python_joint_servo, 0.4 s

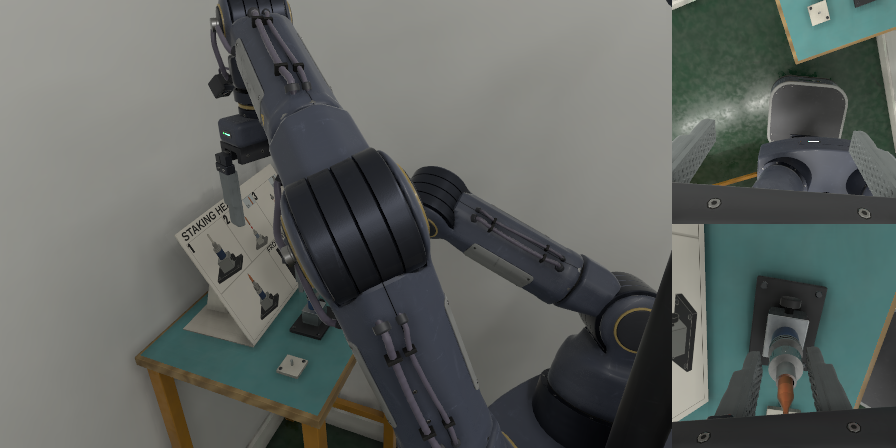R joints -35 74 -50 47 28 75 57, 629 -33 103, 0 -1 -100, -78 -62 0, 36. L joints -23 15 6 61 -21 112 22, 410 177 464, 0 0 -100, 0 -100 0, 110. Torso joints 480. Base. Camera -82 493 736, 67 -57 -47, -67 -74 -5
right.servo_j([-0.612, 1.283, -0.865, 0.823, 0.490, 1.317, 0.987])
right.gripper.move(0.036)
left.servo_j([-0.394, 0.256, 0.099, 1.073, -0.360, 1.961, 0.378])
left.gripper.move(0.110)
torso.move(0.480)
base.move(0.000, 0.000, 0.000)

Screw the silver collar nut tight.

right.servo_j([-0.574, 1.244, -0.730, 0.826, 0.361, 1.296, 0.133])
